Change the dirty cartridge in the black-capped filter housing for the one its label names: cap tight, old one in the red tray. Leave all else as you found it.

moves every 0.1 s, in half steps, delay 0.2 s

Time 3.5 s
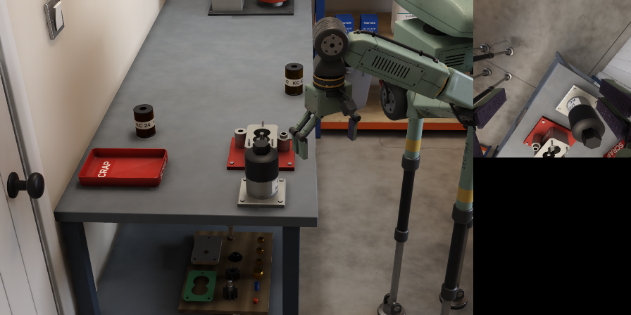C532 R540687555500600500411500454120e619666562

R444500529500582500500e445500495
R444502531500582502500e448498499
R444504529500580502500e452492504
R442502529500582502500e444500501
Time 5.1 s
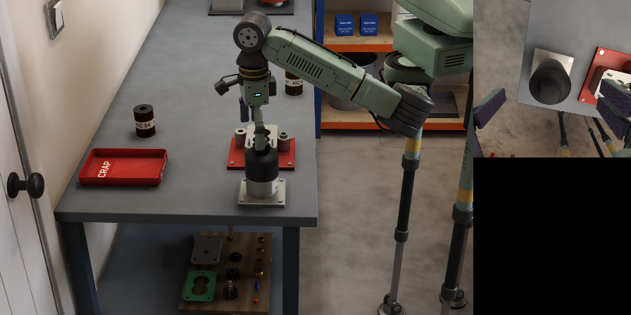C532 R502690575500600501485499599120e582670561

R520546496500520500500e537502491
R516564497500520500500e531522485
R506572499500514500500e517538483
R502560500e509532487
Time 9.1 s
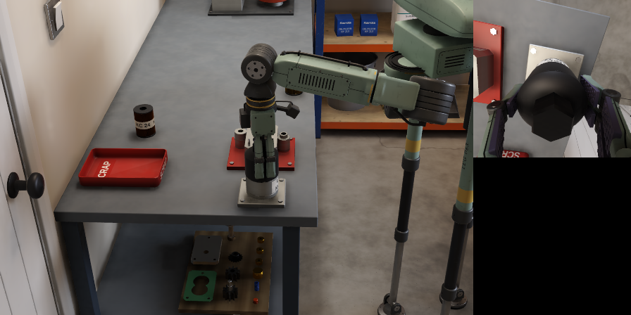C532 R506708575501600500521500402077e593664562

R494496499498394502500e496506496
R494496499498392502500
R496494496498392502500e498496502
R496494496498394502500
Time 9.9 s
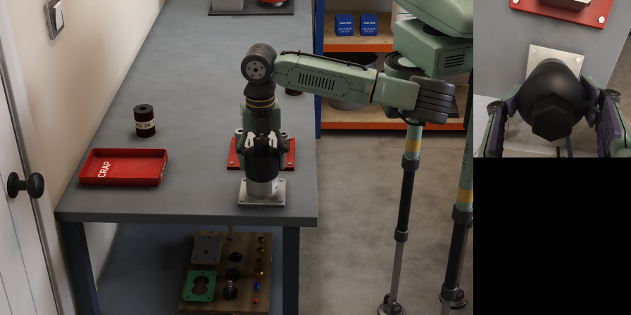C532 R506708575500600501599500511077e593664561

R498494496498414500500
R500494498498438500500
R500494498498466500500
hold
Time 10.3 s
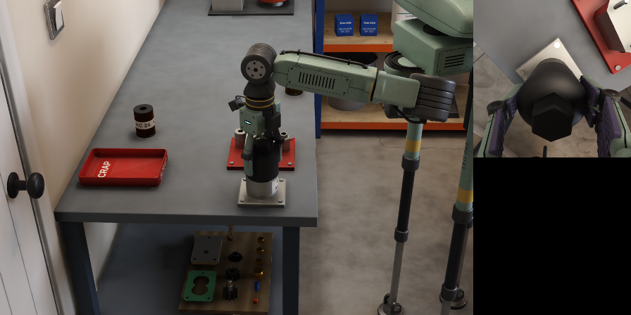C532 R505707575500600501561500579077e593663562

R500494498
hold
R500500500500500500500
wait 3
R502496500500502500510
R502494498
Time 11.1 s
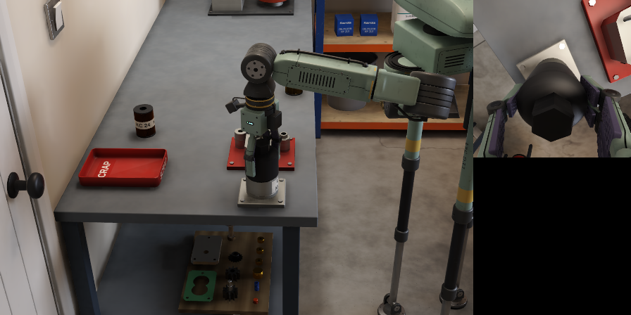C532 R505707575500600501553500585077e594662563

R500496498498502500500
R500500500498506500500
R500500500500526500500
R500500500500548500500
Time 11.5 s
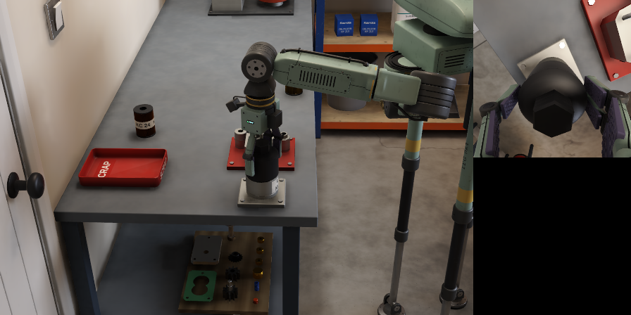C532 R505707575500600500554500584087e594662563

R500500500500576500500e491524489
R500502500500598498500
R500502500500606500500e487534487
R500502500500608500500
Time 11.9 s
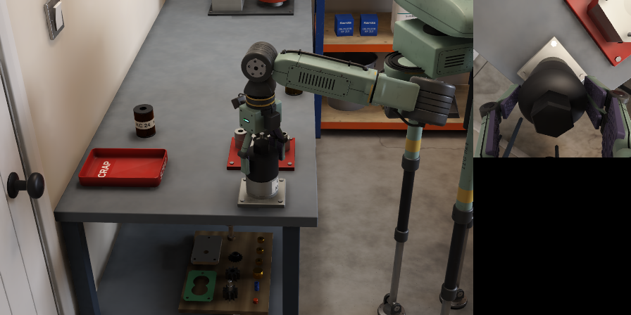C532 R505707575500600500574500567087e593665561

R500500500500608500500
R500500500500606500500e494512497
R500502500500608500500e500496502
R500500502498608500500e498498500
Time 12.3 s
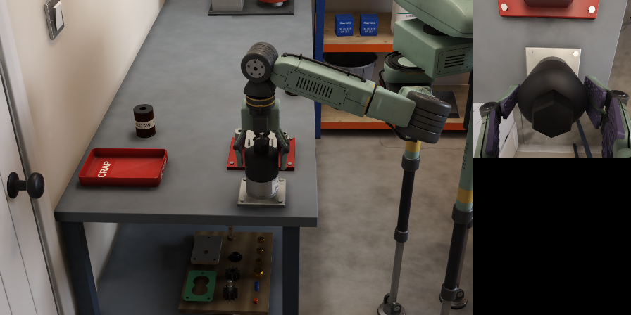C532 R505707575500600500599500485087e590674558

R500502500500608498500e500494502
R500502500500610498500
R500500500500608500500e502496502
R498500500500606500500e502494502
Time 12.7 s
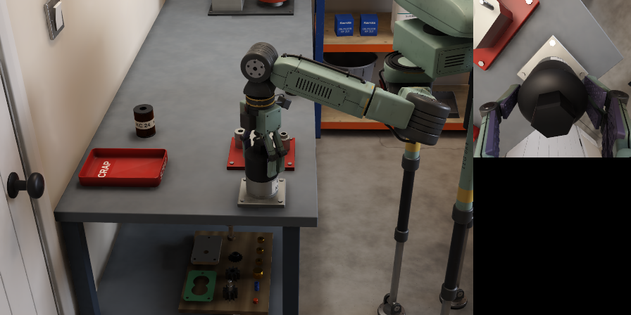C532 R505707575500600500557500417087e590673558

R500498500500608500500e502494502
R500502500500610500500e502500500
R502502500500608500500e500504498
R500500500500608500500e502500500
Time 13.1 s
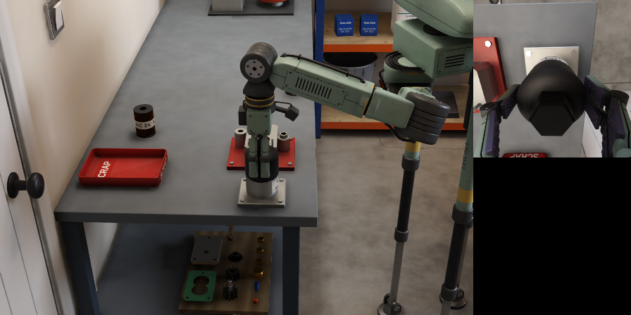C532 R505707575500600500480500402087e590673558

R500500500500610500500e498506498
R500500500500608500500e502496502
R500502500500608500500e500498500
R500500500500604500500e500498500
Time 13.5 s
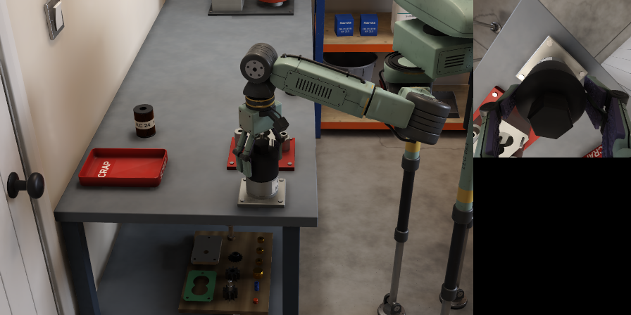C532 R505707575500600500415500448087e590674558

R500500500500588500500e502494502
R500500500500564500477
R500500500500534500500
hold
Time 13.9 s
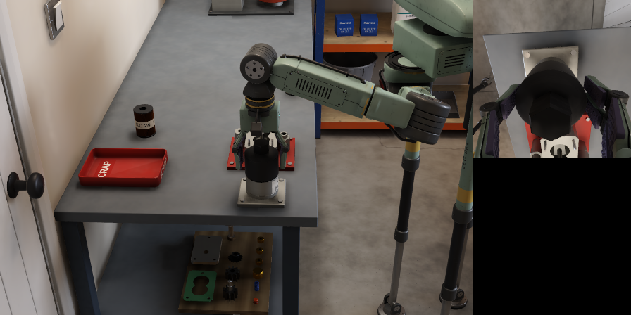C532 R505708575500600500402500520087e590673558

hold
R498500500500494502500e504492502
R498500500500476502500e506486503
R498500500500452500500
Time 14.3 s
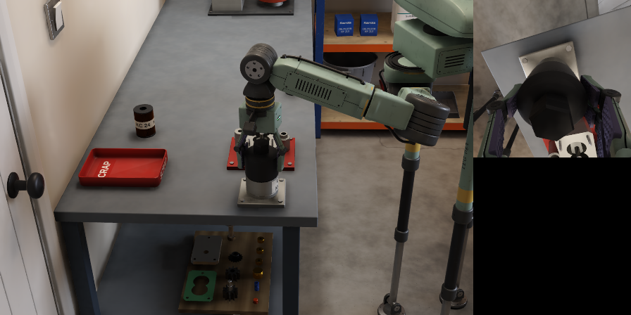C532 R506708575501600500406500534077e590674558

R498500500500422502500e509476509
R498500500498400502500
R498498500498390500500e511462515
R498498500500392500500
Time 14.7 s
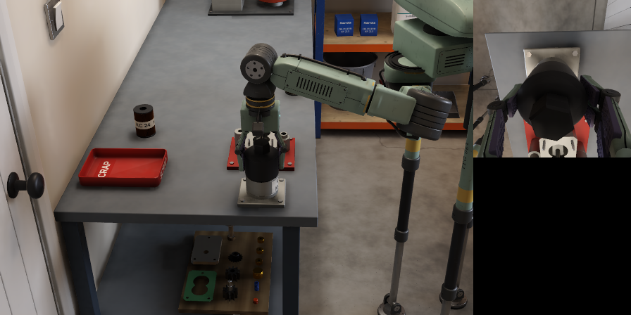C532 R506707575500600500400500501076e591670559

R498498500500390502500e505486506
R498498500500390502500e500496502
R498498500498390502500e498500500
R496498500498388500500
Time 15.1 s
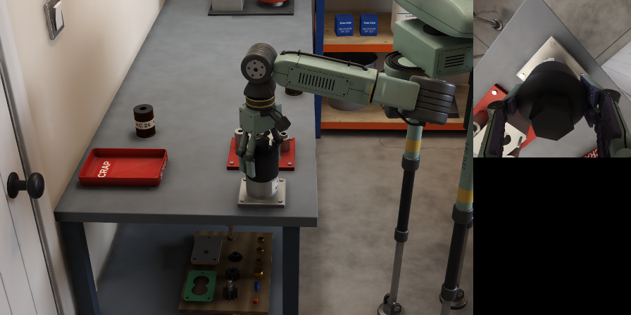C532 R506707575500600500431501428076e593665561

R496496500498388500500e498500500
R498496500498390502500
R498496500498390502500e500500500
R498496498498388500500e498498500
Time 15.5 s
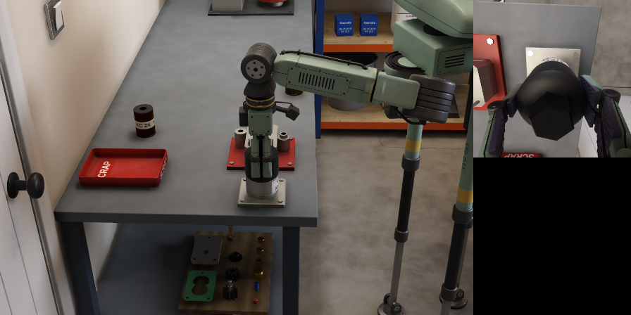C532 R506707575501600501506501400076e593664562

R498496498498390500500e496500500
R498496498498390500500e498496502
R498496498498388500500e496500500
R498494498498390500500
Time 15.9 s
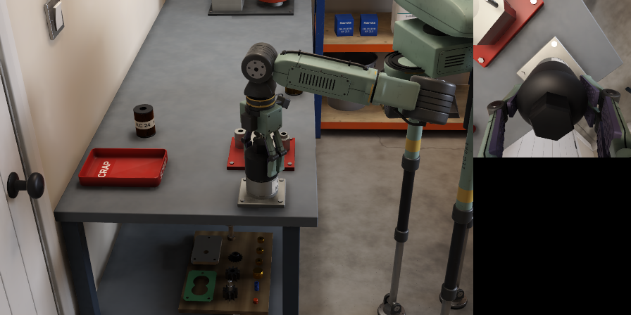C532 R506707575500600501576500435076e593664561

R498494498498388500500e496498502
R498494498500390500500
R498494498500390500500e496500500
R500494498500394500500
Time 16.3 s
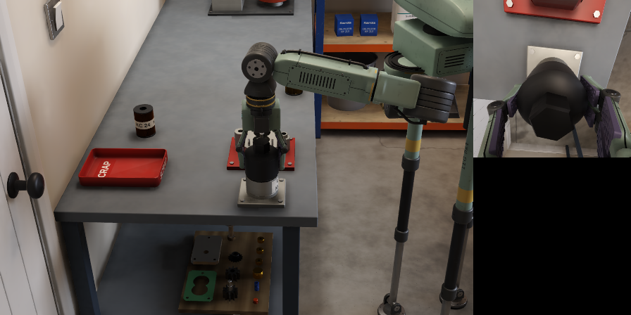C532 R506707575500600500599500513076e593664562

R500494498500410500500
R500494498500434500500
R500494500500464500500
hold
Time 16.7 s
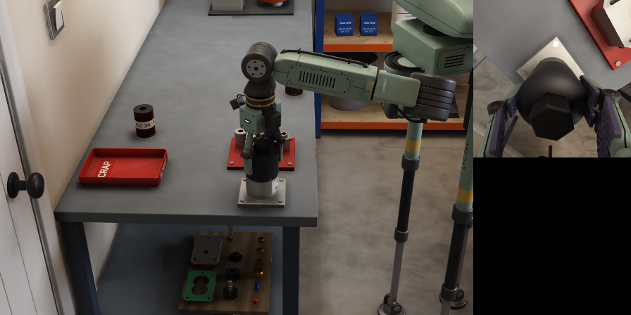C532 R505707575500600500564500577076e594662562

hold
R500500500
hold
hold
hold
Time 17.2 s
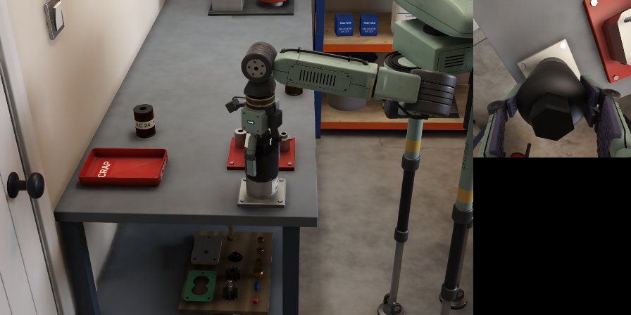C532 R505707575500600500551500586076e594661563

R500496500500500500510
R500494500
R500494500500502500500
R500498500500508500500
R500502500500526500500
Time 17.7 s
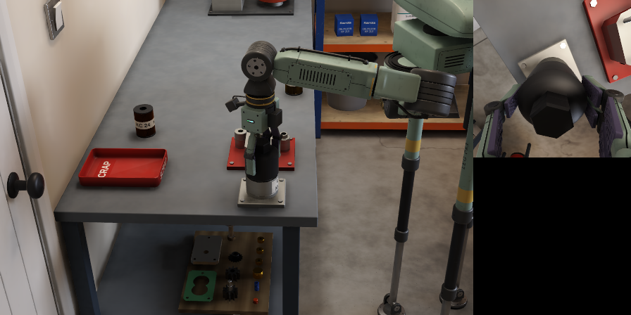C532 R505706575500600500551500586081e594661563

R500502500500548500500
R500500500500576500500e491524489
R500500500500598498500
R500500500500606498500
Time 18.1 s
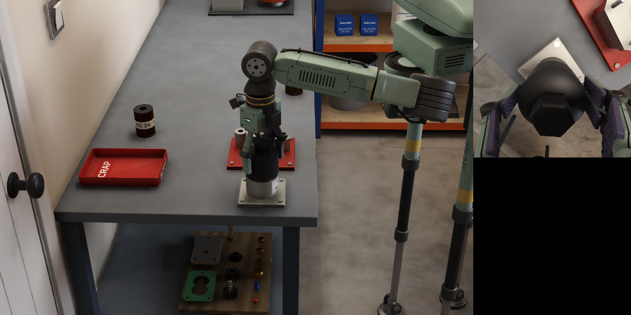C532 R505706575500600500572500569086e593663562

R500502500500610500500e487536487
R500502500500610500500
R500500500500608500500e491522493
R498502500500610500500e498500500
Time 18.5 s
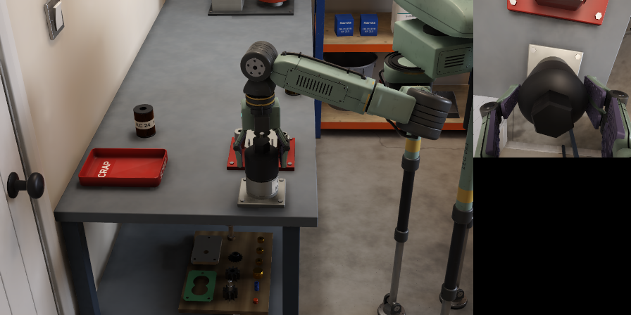C532 R506706575500600500600500497086e591671559

R500500500500610500500e498502500
R500500500500608500500e500496502
R500502500500608500500e500500500
R500500500500610500500e500498500
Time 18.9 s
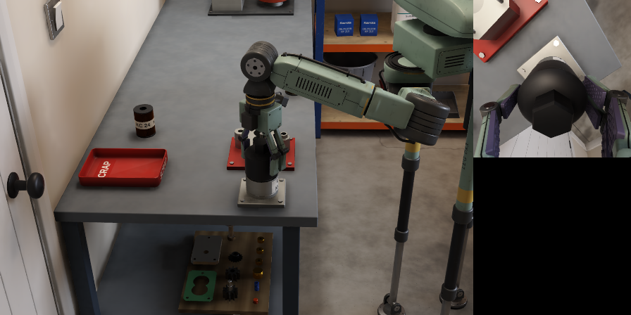C532 R505706575500600500566500425086e590674558

R500500500500608500500e500498500
R500500500498608500500e498502500
R500502500498608500500e502496502
R500502500500610500500e498504498
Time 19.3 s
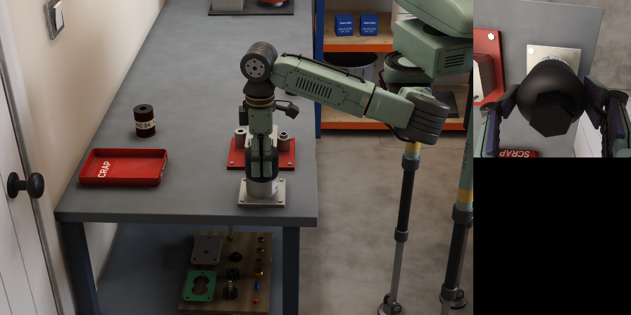C532 R505707575500600500491500400086e590673558

R500500500500608500500e500498500
R500502500500608500500e500500500
R500500500500608500500e500496502
R500500500500610500500e500500500
